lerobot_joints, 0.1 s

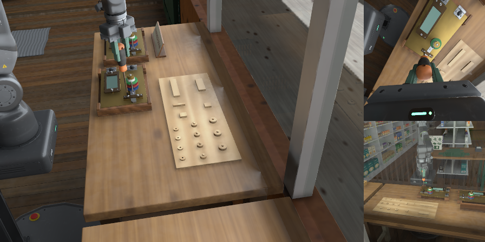R joints -25 18 97 0 65 -105, 441 106 204, 0 0 -100, 77 64 0, 31. Torso joints 503. Base. Camera 480 -1080 815, 10 79 -61, 99 -16 -4
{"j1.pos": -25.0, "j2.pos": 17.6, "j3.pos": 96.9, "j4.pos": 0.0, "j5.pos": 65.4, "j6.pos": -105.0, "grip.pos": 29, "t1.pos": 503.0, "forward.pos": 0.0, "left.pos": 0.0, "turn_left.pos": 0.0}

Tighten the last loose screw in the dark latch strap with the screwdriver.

{"j1.pos": -25.1, "j2.pos": 17.9, "j3.pos": 97.5, "j4.pos": 0.0, "j5.pos": 64.4, "j6.pos": -105.6, "grip.pos": 0, "t1.pos": 502.9, "forward.pos": 0.0, "left.pos": 0.0, "turn_left.pos": 0.0}
